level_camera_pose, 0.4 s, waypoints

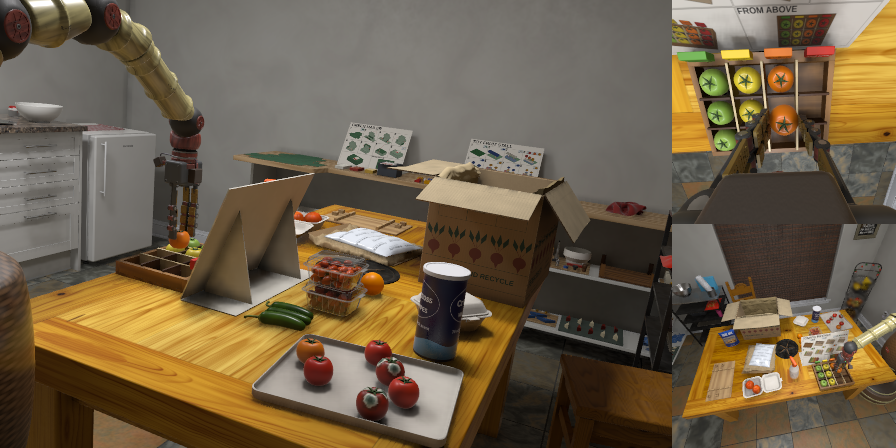R -360 402 1516, 0 100 -3, -42 -3 -91, 45. Base. Camera 1302, 2 22 97, 99 -11 0
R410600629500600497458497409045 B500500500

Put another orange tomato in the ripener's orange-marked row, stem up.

R410605630500600498458499409043
